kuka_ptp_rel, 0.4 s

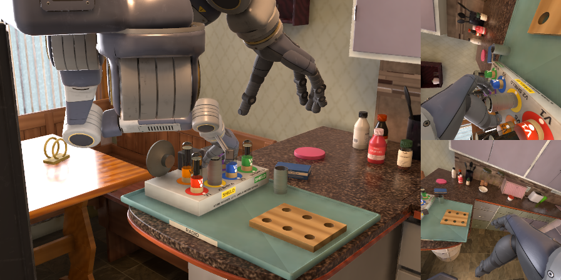R joints -75 94 45 140 -86 -109 -51, 324 -124 413, 2 27 -96, 100 -4 2, 96, tips 15 -12 123, 21 106 124, 4 106 125, -13 107 122, -28 104 102. L joints 72 42 -95 98 -7 -80 28, 482 395 124, -9 59 -80, -99 -17 -1, 55, tips 15 -11 125, 23 -82 126, 6 -82 126, -10 -41 62, -22 -40 57. Torso joints 781. Base. Camera -134 -797 603, 43 85 -30, 89 -45 0

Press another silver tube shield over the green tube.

R: PTP_REL {A1 0.05, A2 0.01, A3 0.08, A4 -0.04, A5 0.06, A6 0.02, A7 -0.01}
L: PTP_REL {A1 -3.66, A2 3.81, A3 6.09, A4 3.16, A5 5.50, A6 -3.79, A7 -4.86}
L: GRIP(54.7)
L: SET_ring({ring_x 0.0, ring_y 0.1, ring_z 2.4})
L: SET_little({little_x 0.1, little_y 0.3, little_z 2.6})
